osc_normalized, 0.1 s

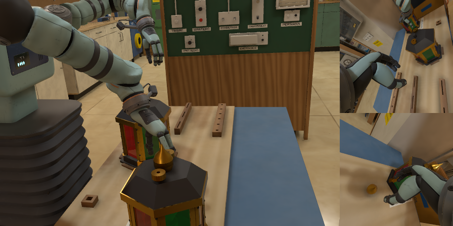R 523 -209 132, -1 0 -100, 76 -65 -1, 54, tips 13 6 105, 20 73 105, 5 73 105. L 413 206 268, 1 -1 -100, -70 71 -1, 34, tips 13 -16 104, 20 -62 105, 5 -62 105. Base. Camera 720 -859 491, -23 91 -35, 97 21 -8

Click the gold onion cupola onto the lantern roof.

[0.032, 0.038, -0.092, 0.000, -0.008, -0.083, -0.34, 0.000, 0.000, 0.000, 0.000, 0.000, 0.000, 0.000, 0.000, 0.000, -0.010, 0.136, 0.027, -0.001, 0.001, 0.046, 0.16, 0.000, 0.000, 0.000, 0.000, 0.000, 0.000, 0.000, 0.000, 0.000, 0.000, 0.000, 0.000]
